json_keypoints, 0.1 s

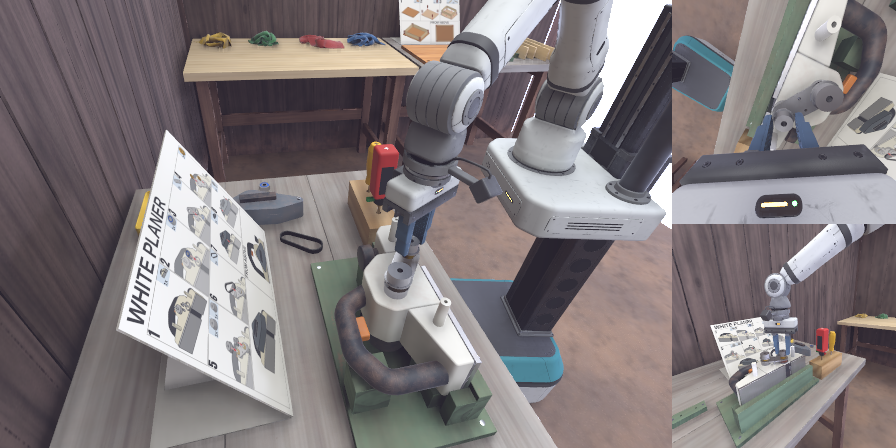R 485 422 168, 0 0 -100, 75 66 0, 31. Base. Camera 620 842 537, -3 -78 -63, -100 0 4
{"arm": {"points": [485.6, 422.6, 287.7, 466.2, 405.4, 167.8, 504.6, 439.5, 167.7]}, "base": [0.0, 0.0, 0.000]}

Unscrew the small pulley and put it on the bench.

{"arm": {"points": [486.0, 422.6, 287.7, 466.2, 405.9, 167.7, 505.3, 439.2, 167.6]}, "base": [0.1, 0.0, 0.000]}
